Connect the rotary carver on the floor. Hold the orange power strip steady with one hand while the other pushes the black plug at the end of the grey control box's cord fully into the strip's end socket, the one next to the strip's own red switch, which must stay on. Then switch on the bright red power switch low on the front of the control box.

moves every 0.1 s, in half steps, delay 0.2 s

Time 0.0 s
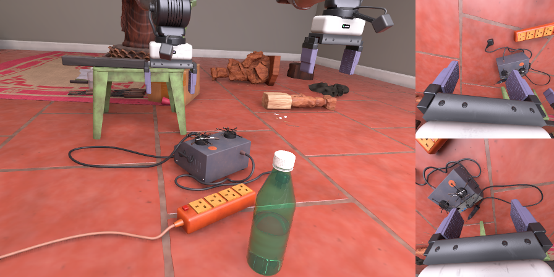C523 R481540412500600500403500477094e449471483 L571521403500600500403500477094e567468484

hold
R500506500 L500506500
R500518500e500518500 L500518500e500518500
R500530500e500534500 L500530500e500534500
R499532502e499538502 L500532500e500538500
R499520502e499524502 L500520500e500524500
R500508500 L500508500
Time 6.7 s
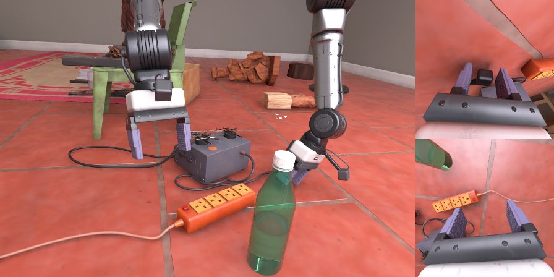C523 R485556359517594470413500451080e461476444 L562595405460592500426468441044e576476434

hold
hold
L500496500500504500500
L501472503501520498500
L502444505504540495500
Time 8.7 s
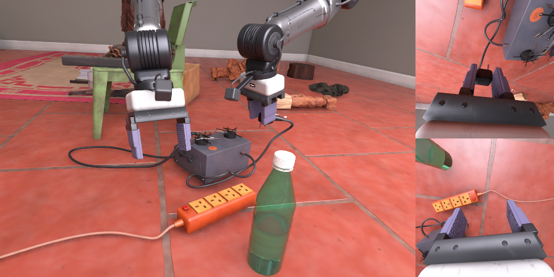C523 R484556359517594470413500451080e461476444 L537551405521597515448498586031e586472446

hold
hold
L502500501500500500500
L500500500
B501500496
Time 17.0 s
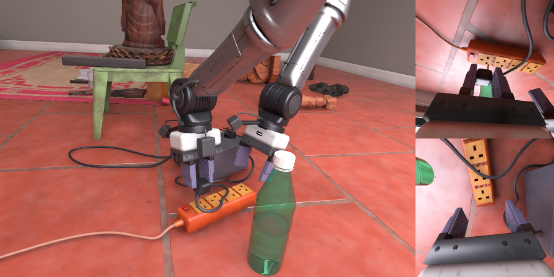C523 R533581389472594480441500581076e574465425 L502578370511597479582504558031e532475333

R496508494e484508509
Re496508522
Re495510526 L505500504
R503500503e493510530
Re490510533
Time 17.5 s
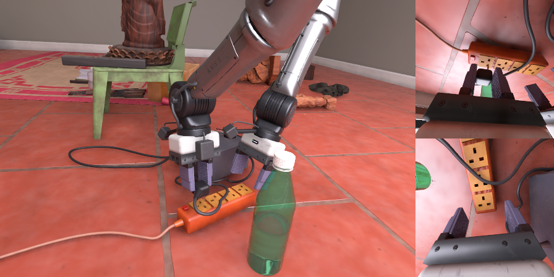C523 R532585387472594480442500581073e567468424 L501579369511597479582503557031e530475334

Re486512533
R497500497e484512532
R500500500e482512532
Re479512533
R502502501500500500497e472510528
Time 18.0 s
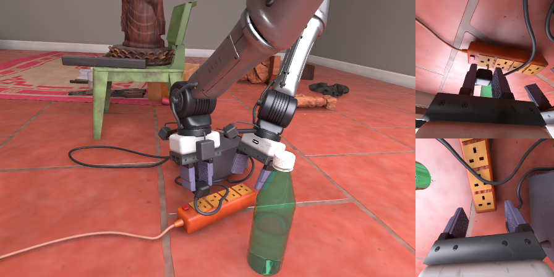C523 R531585387472594480442500581073e564471432 L501579369511597479582503557031e531475334

R495516496e461512502 L500506500
R486532491e447512470 L496510499
R483536487 L496512499502500501500
R488528487 L496510499
R496516494 L501508498
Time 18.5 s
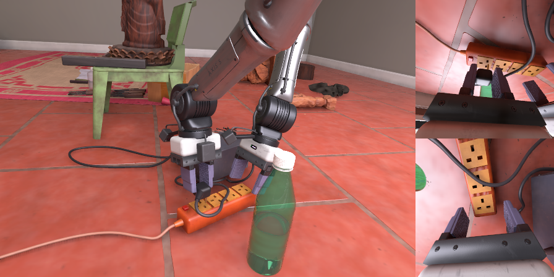C523 R530589386472594480442499581070e555474434 L502581370511597479582503557031e530475334

hold
hold
R502500501500500500460
R498500499500500500460
R497500497500500500460
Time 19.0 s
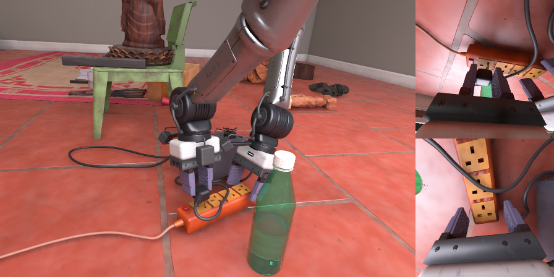C523 R530592385472594480442500581070e548474428 L502582369510597480582503557031e528476335

hold
R502500501500500500460
R501500503500500500460
R501500503500500500460
R500500500500500500490
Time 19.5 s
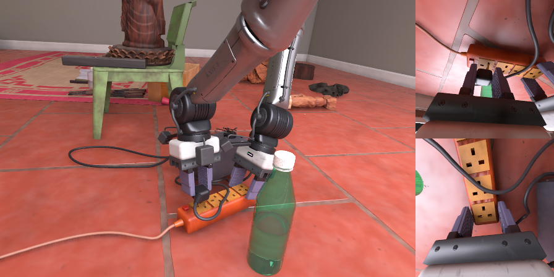C523 R529592385472594480442500581050e548474428 L501582369510597480582503557031e529476335

R500500500500500500490
R500500500500500500490
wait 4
L501500503
hold
L501502503
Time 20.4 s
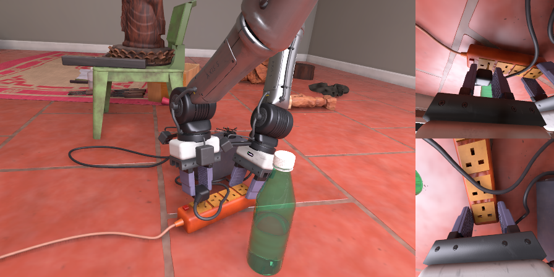C523 R529592385472594480442500581050e548474428 L501582369510597480582503557031e529476335

hold
hold
hold
hold
L502502501
L502504501
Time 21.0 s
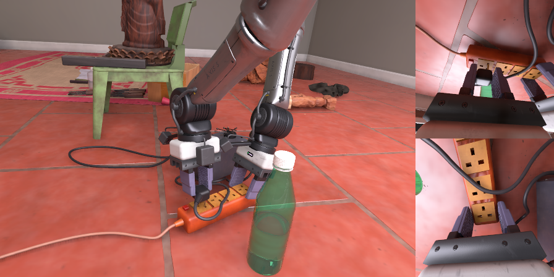C523 R529592385472594481442500581050e548474428 L502582370510597480582503557031e528476335

L500506500
hold
L501504498
L502504501
L499504502
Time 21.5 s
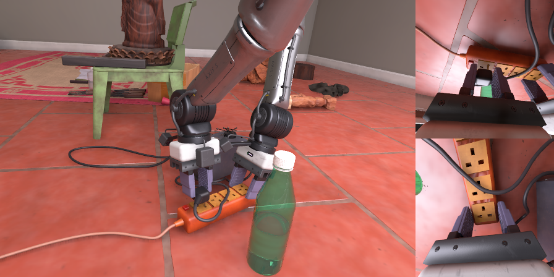C523 R529592385472594481442500581050e548474428 L502583370510597480582503557031e527476336

L500504500
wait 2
L500504500
hold
L499504502
L502504501
L503504499
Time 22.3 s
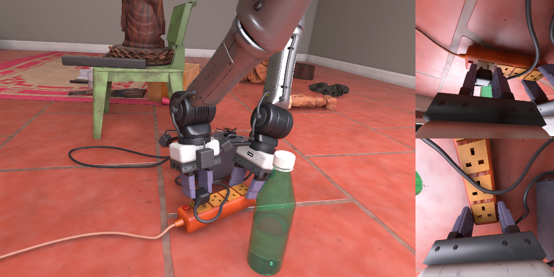C523 R529592385472594481442500581050e548474428 L502584370511597479582503557031e527476337

L503504499501500503500
hold
L503504499500502500500
L501506498
hold
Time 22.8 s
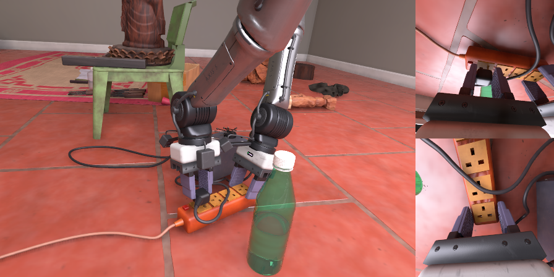C523 R529592385472594481442500581050e548474428 L502584370510597480582504557031e527476337

L503506499
L503506499
L503508499
L503508499500500500500
L503510499
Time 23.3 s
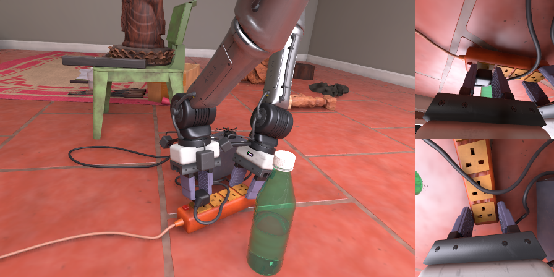C523 R529592385472594481442500581050e548474428 L502585370510597479583503556031e526476337

L503510497498500499500
L503510497
L503512497501500498500
L504512495501500498500
L504512495498500499500
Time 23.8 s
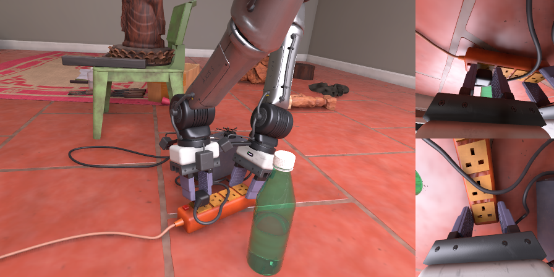C523 R529592385472594480442500581050e548474428 L502585370511597478583503556031e524476339

L504510495498500499500
L504510495499500497500
L504510495499500497500
L505512493
L505512493498500499500
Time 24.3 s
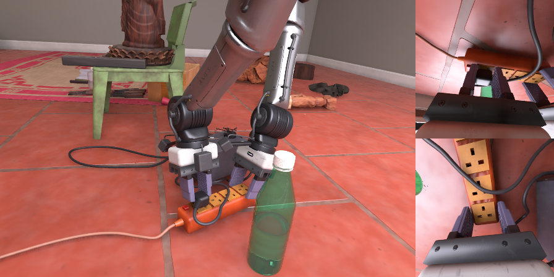C523 R529592385472594480442500581050e548474428 L502586370514596477583502556031e523476340

hold
L505512493499500497500
hold
R500500500500500500500 L500500500500500500500
hold
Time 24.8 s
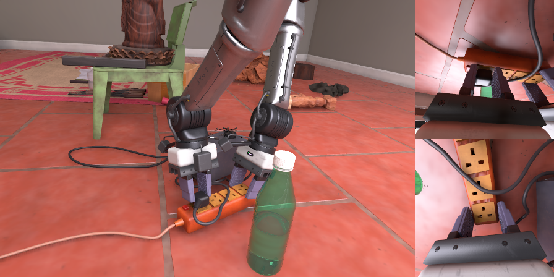C523 R529592385472594480442500581050e548474428 L502587370515596475582502557031e521476342

hold
hold
hold
R500500500500500500518 L501500498500500500515
hold
hold
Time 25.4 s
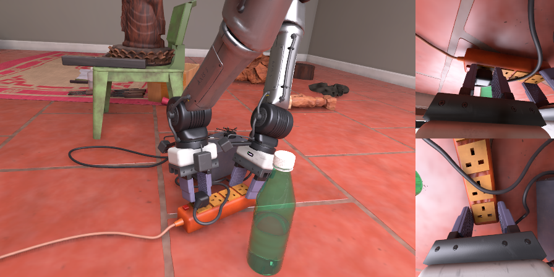C523 R529592385472594480442500582050e548474428 L502587370515596475582502557031e521476341

hold
L500500500
hold
R500500500
hold
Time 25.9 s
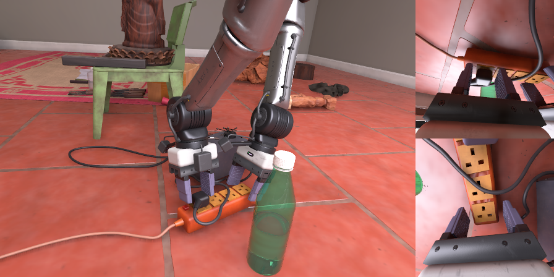C523 R529592385472594481442500582068e548474428 L502587370515596475583502556046e521476341

hold
hold
hold
R501500498
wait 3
R506480507 L500480500
R513458511500500500480e571492561 L500458500500500500517
R515442527502490501500e571490591 L499442502
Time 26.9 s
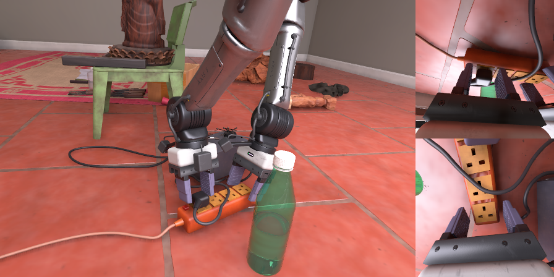C523 R529592385472594480442500582068e548474428 L502587370515596475583502556046e521476341

R509434540504474500500e545490613 L493432508
R495428554507462498500e517490630 L479424511500500500536
R481422568510448497461 L467420513
R476422581511436498460 L463424512499500502537
R476432592513434499460 L470436512
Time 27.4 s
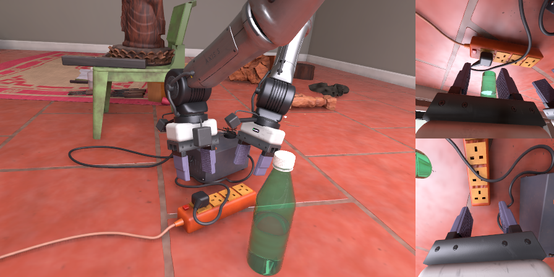C523 R531577392476595479430498572049e561472452 L500571371515596476582502557057e532475333

R479448601513436499500 L484452509
R478472609511442500500 L494474504
R474490616510446502500
R469500618509450504500 L498500499
R468502620509450504500e435456576
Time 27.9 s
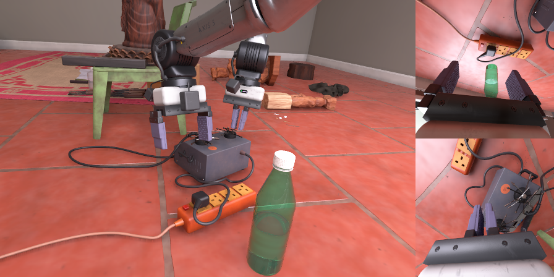C523 R525562417489597480403493523004e547465487 L494556373514596476582502557094e536474331

R469506618509450504500e436456568
R469512618509450504500e441458555
R471524613507450505500e449466539
R473536605506452507500e454478521
R477548590506454507500
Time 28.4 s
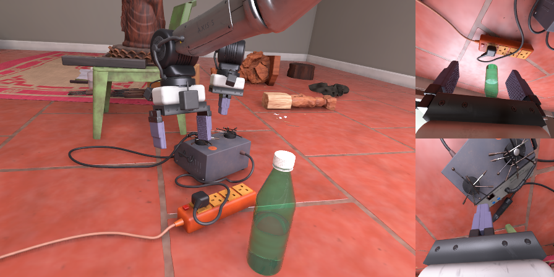C523 R516563448493599484403490477000e531454506 L493556373514596475582502557094e536474331

R482556566506456507500
R490560533504464506500
R497554507502474505500
R501530496
R503510499502496501500
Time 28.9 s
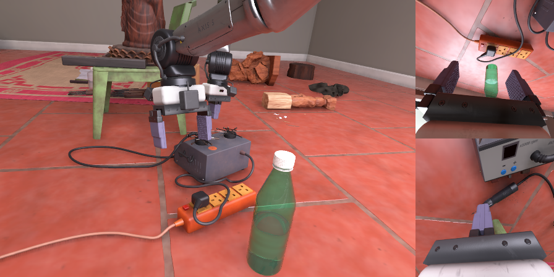C523 R511576469493599486421486440000e521454505 L493556373514596475582502557094e536474331

hold
hold
R499498502
hold
R499514491500502500500
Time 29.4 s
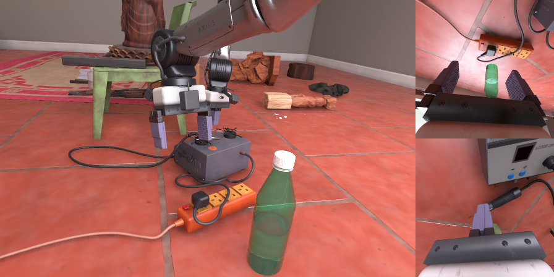C523 R511580469493599487425486435000e520457501 L494556373514596475582502557094e536474331

R498536482500504500500
R498548478500504500500
R497552480
R498542482
R503528482
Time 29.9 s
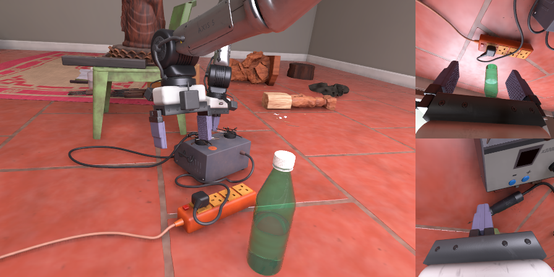C523 R511586466493599487424486437000e520462495 L494556373514596475582502557094e536474331

R501514485
R497506490
R491502495
R488500493
R488500491
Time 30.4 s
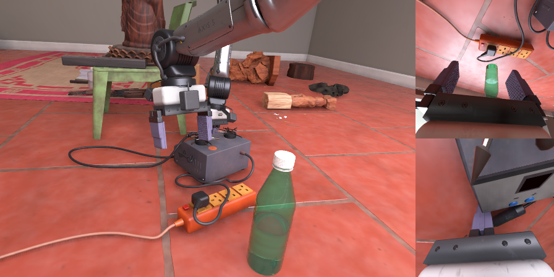C523 R510592462493599487424486437000e520467485 L494556373514596475582502557094e536474331

R489500489
R490500492
hold
hold
hold
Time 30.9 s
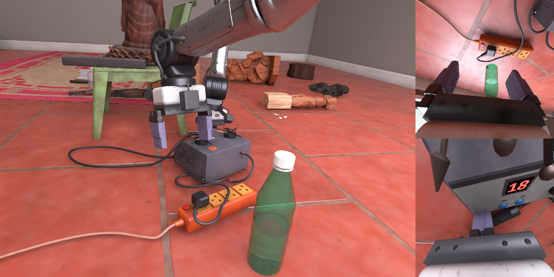C523 R508593460493599487424486437000e518467484 L494556373514596475582502557094e536474331

R501484509
R504466518500500500510
R511444523500500500508
R516426521500500500535
R525412514
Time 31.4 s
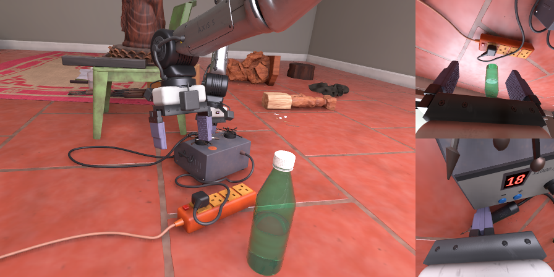C523 R508590461493599487424486437000e518465489 L494556373514596475582502557094e536474331

R535408504500500500540
R541418494498500499540
R540430489498500499540
R537442492500500500540
R529454496500500500540
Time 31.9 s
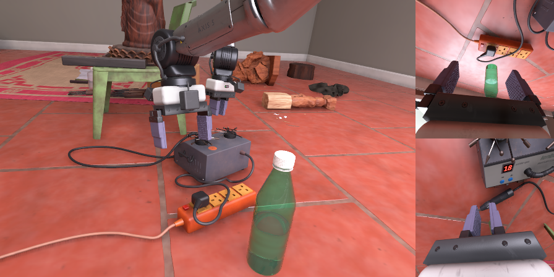C523 R515567464493599487424486437025e524450509 L493556373514596476582502557094e536474331

R518474498500500500540
R505492498500500500540
R499500497498500499533
R499500497
R500500500500500500500
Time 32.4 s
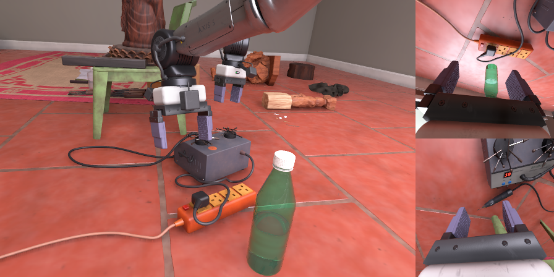C523 R521557463493599488424487437070e529444515 L494556373514596476582502557094e536474331

hold
hold
hold
hold
hold
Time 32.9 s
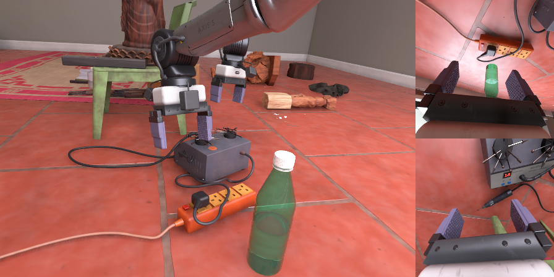C523 R521557463493599487424486437094e529444515 L494556373514596475582502557094e536474331

hold
hold
hold
hold
hold
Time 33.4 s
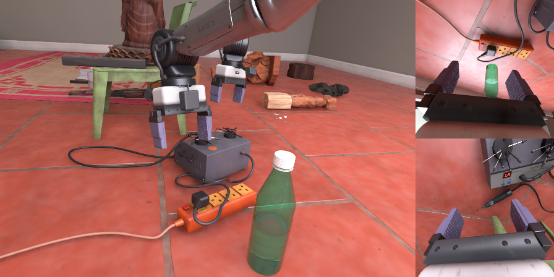C523 R521557463493599487424486437094e529444515 L493556373514596475582502557094e536474331

hold
hold
hold
hold
hold
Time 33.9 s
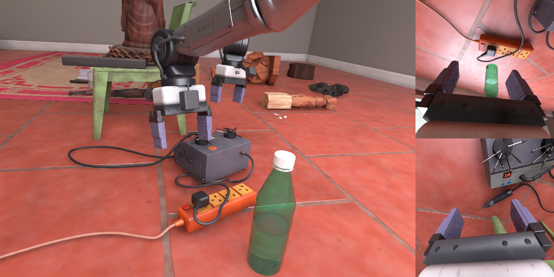C523 R521557463493599487424486437094e529444515 L493556373514596475582502557094e536474331

done
